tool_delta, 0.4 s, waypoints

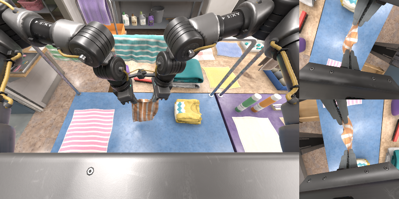R 22 445 281, -21 98 -3, -15 -1 99, 3. L -70 444 271, 24 97 4, 15 0 -99, 3. Base. Head 0 58. Camera 1625, 0 85 53, 100 0 0

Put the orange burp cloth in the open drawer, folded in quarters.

R500500500500500500501 L500500500500500500502 B500500517 E500500
